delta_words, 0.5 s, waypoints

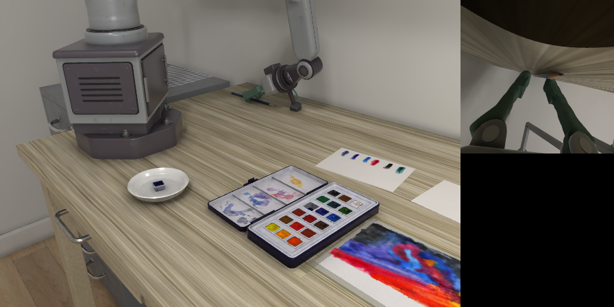R 54 329 1061, -58 49 65, -75 -1 -66, 26. Camera 1098, -1 43 90, 100 3 0

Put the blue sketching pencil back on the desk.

R right 35 up 20 near 70 tipaway 0 open 14
